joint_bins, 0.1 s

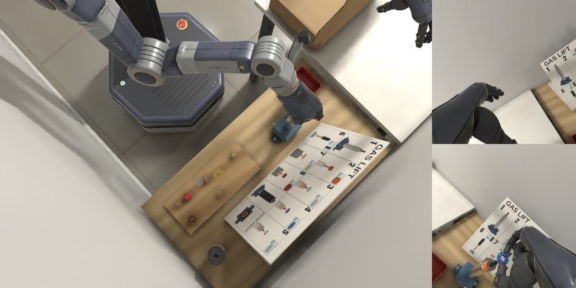R joints -18 36 -17 77 -8 -77 29, 578 18 255, 3 0 -100, 100 8 3, 10, tips 18 29 107, 18 63 108, 6 44 63, -10 43 56, -22 42 51. L joints 3 54 12 81 -2 -98 -14, 618 274 405, 0 0 -100, -100 0 0, 96, tips 15 12 123, 21 -106 124, 4 -106 125, -13 -107 122, -28 -104 102. Torso joints 685. Camera 613 -333 1351, -12 13 -98, 73 68 0

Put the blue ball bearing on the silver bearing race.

129 127 130 127 132 129 127 0 128 128 128 128 128 128 128 128 128 128 128 128 128 128 128 128 128 128 128 128 128 128 255 128 128 128 128 128 128 128 128 128 128 128 128 128 128 128 128
